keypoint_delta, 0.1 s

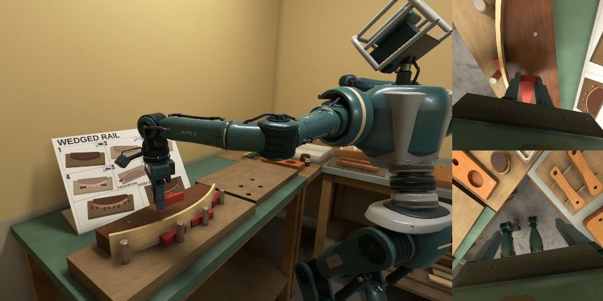R 565 186 1190, 0 100 0, 94 0 34, 110. L -176 313 610, 1 100 1, -44 -1 90, 29. Base. Camera 437, 1 26 97, 100 -2 0

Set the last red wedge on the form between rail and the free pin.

R500500500 L490500479511500474486499524 B500500500
